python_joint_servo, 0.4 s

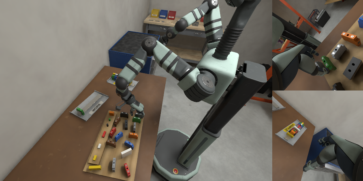R joints 150 19 54 123 55 -4 8, 460 -88 278, 0 0 -100, 100 0 0, 81, tips 13 -10 103, 18 89 104, 3 89 105, -11 90 102. L joints 114 -8 -48 109 -61 -46 -157, 311 318 75, 0 0 -100, 92 38 0, 35, tips 13 -7 105, 12 -71 105, 5 -36 62, -8 -34 55. Torso joints 780. Base. Camera 72 726 718, 40 -62 -68, -82 -58 5
right.servo_j([2.618, 0.329, 0.941, 2.144, 0.963, -0.071, 0.143])
right.gripper.move(0.081)
right.move_thumb(0.013, -0.010, 0.103)
right.move_index(0.018, 0.089, 0.104)
right.move_middle(0.003, 0.089, 0.105)
right.move_ring(-0.011, 0.090, 0.102)
left.servo_j([1.989, -0.144, -0.836, 1.908, -1.064, -0.800, -2.737])
left.gripper.move(0.035)
left.move_thumb(0.013, -0.007, 0.105)
left.move_index(0.012, -0.071, 0.105)
left.move_middle(0.005, -0.036, 0.062)
left.move_ring(-0.008, -0.034, 0.055)
torso.move(0.780)
base.move(0.000, 0.000, 0.000)

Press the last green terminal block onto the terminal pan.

right.servo_j([2.619, 0.330, 0.941, 2.145, 0.963, -0.070, 0.144])
left.servo_j([1.939, -0.124, -0.816, 1.886, -1.044, -0.760, -2.738])
left.gripper.move(0.032)
left.move_thumb(0.013, -0.008, 0.105)
left.move_index(0.012, -0.070, 0.105)
left.move_middle(0.005, -0.037, 0.063)
